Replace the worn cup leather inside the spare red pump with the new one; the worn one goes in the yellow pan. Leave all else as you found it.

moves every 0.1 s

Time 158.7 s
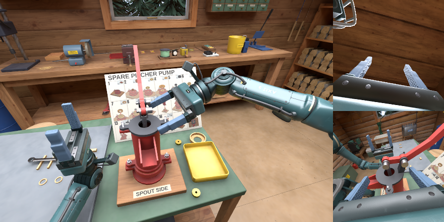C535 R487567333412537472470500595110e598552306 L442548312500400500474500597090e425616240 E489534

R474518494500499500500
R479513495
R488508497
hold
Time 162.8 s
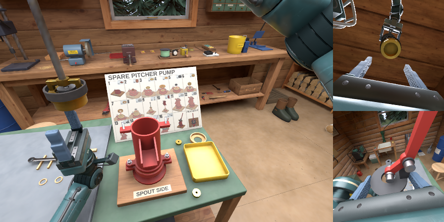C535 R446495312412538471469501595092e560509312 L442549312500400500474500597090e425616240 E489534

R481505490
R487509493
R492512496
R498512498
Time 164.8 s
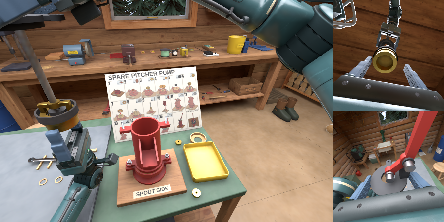C535 R440505309412538471469500595092e558512313 L442549312500400500474500597090e425616239 E489534

hold
hold
hold
hold
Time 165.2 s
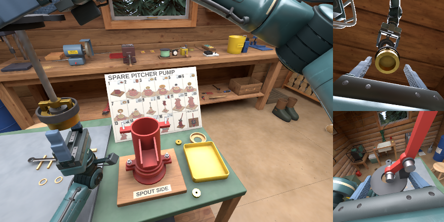C535 R440505309412538471469500595092e558512313 L442549312500400500474500597090e425616239 E489534

hold
R499496500 L501499499500500500460
R497497502 L501499499500500500460
R496497502 L500500499500500500461
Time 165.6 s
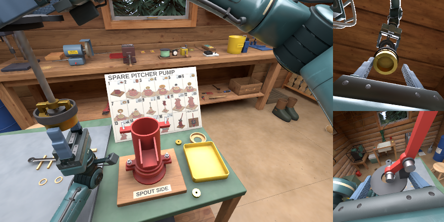C535 R440505309412538471469500595092e557512313 L443549312500400500474500597078e425616239 E489534

R496497502
hold
L501499499500503500500
R502496499 L501499499500522500500
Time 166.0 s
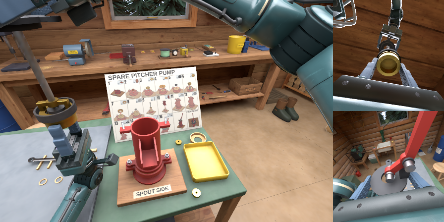C535 R438506310412538471469500595092e556512313 L442549312500400500479500598059e425616239 E489534

L501499499500544500500
L500499499500554500500e472489508
L500499500500555500500
L500498500500555501500
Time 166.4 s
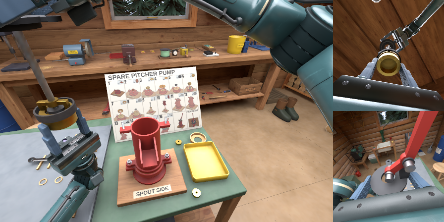C535 R438506310412538471469500595092e556512313 L442549312499400500546500589059e415612242 E489534

L501498499500555501500e476486509
L501499499500556501500
L501499499500556501500
L501499499500555501500e481485509
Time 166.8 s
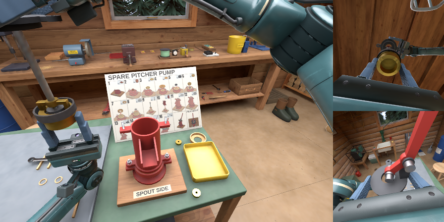C535 R438506310412538471469500595092e556512313 L442549312499400500599499517059e407606246 E489534

L501499499500555501500
L500498499500555501500
L500498500500555501500e486485509
L501498500500555501500
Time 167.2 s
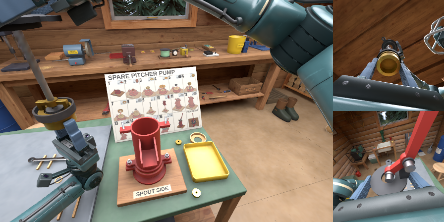C535 R438505310412538471469500595092e556512313 L442549312500400500585500448059e400600249 E489534

L501499499500555501500
L501499499500556501500e489485509
L501499499500556500500
L501498500500556500500
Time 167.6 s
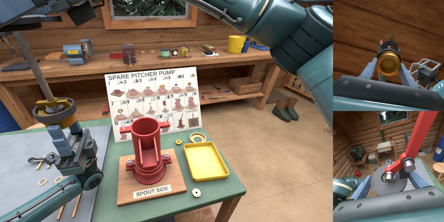C535 R438506310412538471469500595092e556512313 L443549312500400500510500400059e396594253 E489534

L501498500500555501500e492486509
L500498499500555501500
L500499499500555501500
L501499499500556500500e494487508
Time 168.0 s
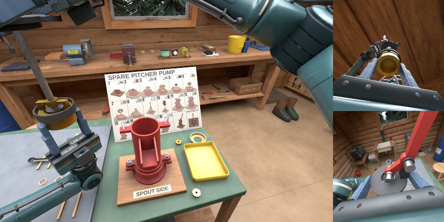C535 R438505310412538471469500595092e556512313 L442549312500400500434500425059e393589256 E489534

L501498500500556500500
L501498500500556501500
L500498499500551501500e498497500
L501499499499533501500
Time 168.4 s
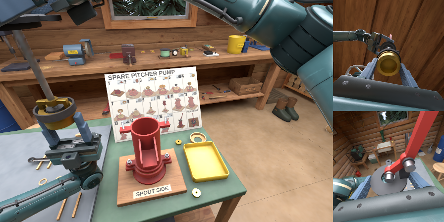C535 R438505310412538471469500595092e556512313 L442549312500400500400500492059e392585259 E489534

L501499499
hold
hold
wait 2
L501497499
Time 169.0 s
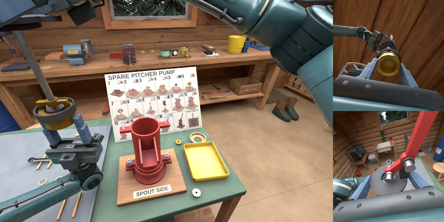C535 R438505310412538471469500595092e556512313 L442549312500400500400500496059e392586259 E489534

hold
hold
L501498499
hold
L501498499500500500510
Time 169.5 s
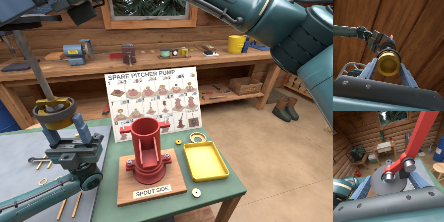C535 R438505310412538471469500595092e556512313 L442549311500400500400500496059e392586258 E489534

L501498499500500501508
hold
R501495499501500502500
L501500499500497500500
